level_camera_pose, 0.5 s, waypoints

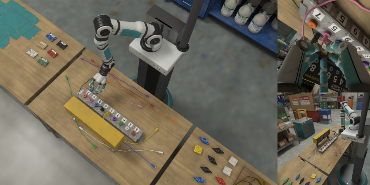R -229 1821 862, -43 71 -55, 63 -20 -75, 28, tips 0 -22 146, 21 -7 147, 13 18 147, -13 18 147, -21 -7 146. Base. Camera 1965, 5 90 42, 100 -6 0
R443955466457571445563480425028t500500500i500500500m500500500r500500500l500500500 B500500500

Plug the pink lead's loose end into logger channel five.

R457947466466583455546473416028
